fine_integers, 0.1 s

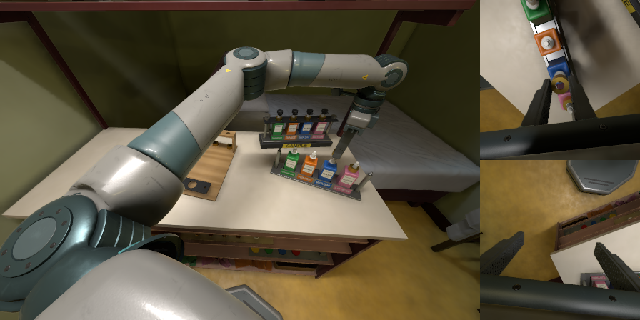R 438 -284 258, 0 0 -100, 0 100 0, 128. L 678 -6 173, 0 0 -100, 100 0 0, 30. Base. Head 34 44. Camera 124 44 554, 59 40 -70, 56 -83 0
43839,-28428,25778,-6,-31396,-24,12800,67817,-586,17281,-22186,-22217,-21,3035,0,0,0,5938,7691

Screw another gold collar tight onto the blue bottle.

43845,-28415,25776,-7,-31395,-32,12800,67829,-526,14879,-22178,-22211,-19,2054,-6,-3,-4,5931,7690
